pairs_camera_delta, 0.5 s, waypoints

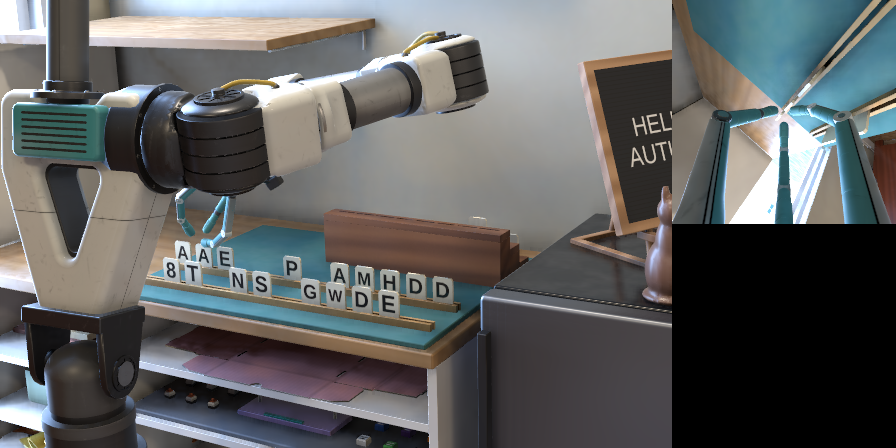R -237 16 1974, -35 63 70, -49 51 -71, 21, tips 0 -17 200, 14 8 199, -15 8 199. Base. Camera 615, -5 -96 -27

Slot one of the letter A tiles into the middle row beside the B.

position x=+1 y=+33 z=+8 rotation rx=-6.8 ry=-1.3 rz=+4.1 grip=-8 thumb thumb_x=+0 thumb_y=+5 thumb_z=+0 index index_x=-2 index_y=-2 index_z=+0 middle middle_x=+4 middle_y=-2 middle_z=+0 | base forward=+0 left=+0 turn_left=+0.0
